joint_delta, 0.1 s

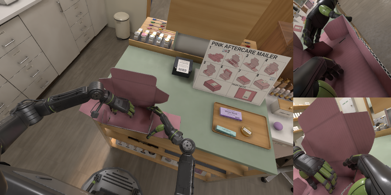R joints 3 24 -4 99 97 -57 -9, 439 -110 922, -10 92 -39, 94 22 27, 96, tips 5 -33 111, 21 108 122, 5 112 122, -6 111 120, -28 104 102. L joints 46 29 -57 98 66 -67 -28, 452 32 868, 7 3 -100, -18 98 2, 74, tips 15 -3 124, 21 -92 125, 4 -91 125, -12 -91 121, -28 -93 108. Torso joints 455. Base. Camera 146 -167 1580, 54 13 -83, 32 -95 5

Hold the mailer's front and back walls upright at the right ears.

R514508490481500484524500t499500501i500501500m498499500r494498501l500500500 L501496492493496492500499t500500500i502502500m500501500r500500500l500500500
